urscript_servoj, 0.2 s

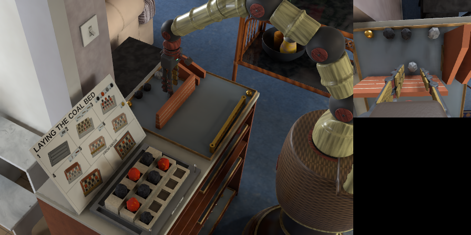R joints 16 35 25 71 0 49 -1, 693 -185 79, 0 0 -100, -25 -97 0, 48. Torso joints 219. Base. Camera 297 1135 1369, 18 -65 -73, -96 -28 1
servoj([0.2753, 0.6073, 0.4420, 1.2347, 0.0054, 0.8531, -0.0245])
rq_move(163)
set_torso([0.219])
set_base([0.000, 0.000, 0.0000])

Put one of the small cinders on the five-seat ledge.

servoj([0.2769, 0.6315, 0.4502, 1.2257, 0.0057, 0.8304, -0.0263])
set_base([0.000, 0.000, 0.0001])
